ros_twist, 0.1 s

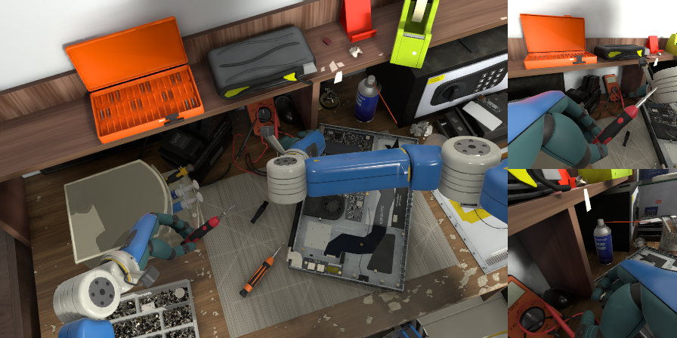R 671 -13 75, 75 4 -66, -9 -98 -17, 9, tips 18 30 106, 18 64 108, 7 43 74. L 528 288 174, -16 -65 -75, -97 24 0, 11, tips 15 -33 124, 20 -59 125, 5 -59 126. Camera 169 279 990, 45 -17 -87, -48 -88 -7

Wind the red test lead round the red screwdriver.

right_twist: {linear: {x: 0.056, y: 0.030, z: -0.047}, angular: {x: 0.00, y: 0.02, z: -0.18}}
right_gripper: {position: 0.009}
right_thumb: {thumb_x: 0.000, thumb_y: 0.000, thumb_z: 0.000}
right_index: {index_x: 0.000, index_y: 0.000, index_z: 0.000}
right_middle: {middle_x: 0.000, middle_y: 0.000, middle_z: 0.000}
left_twist: {linear: {x: 0.000, y: 0.009, z: 0.002}, angular: {x: -0.02, y: 0.00, z: -0.04}}
left_gripper: {position: 0.000}
left_thumb: {thumb_x: 0.000, thumb_y: 0.000, thumb_z: 0.000}
left_index: {index_x: 0.000, index_y: 0.000, index_z: 0.000}
left_middle: {middle_x: 0.000, middle_y: 0.000, middle_z: 0.000}
